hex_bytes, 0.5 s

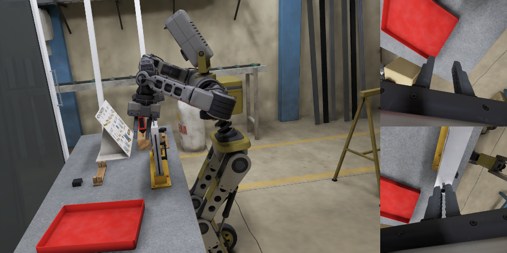R -194 380 1341, 0 100 0, 79 0 61, 8. L -209 374 1097, -19 97 -16, 93 23 29, 32. Base. Camera 1436, -2 31 95, 100 8 0

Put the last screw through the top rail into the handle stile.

7FC7F68F8800800800FFF800800800800800800B5A800800800
